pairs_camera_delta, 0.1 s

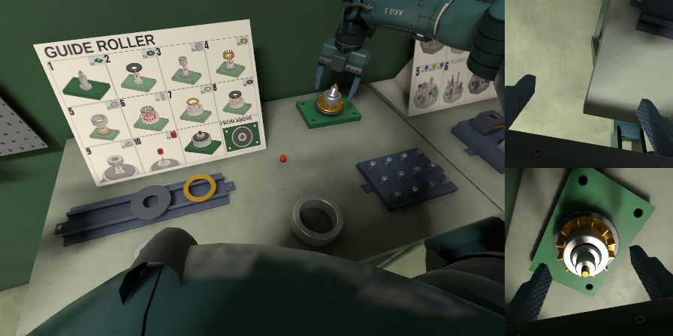R 230 -219 660, 1 62 79, 82 45 -36, 85. L -416 137 300, 0 62 78, 96 -23 18, 110. Base. Head -17 52. Camera 466, 0 -62 -78

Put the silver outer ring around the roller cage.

R: position x=-9 y=+25 z=-28 rotation rx=+0.5 ry=+5.4 rz=+5.3 grip=+24 | L: position x=+0 y=+0 z=+0 | base forward=+0 left=+0 turn_left=+0.0
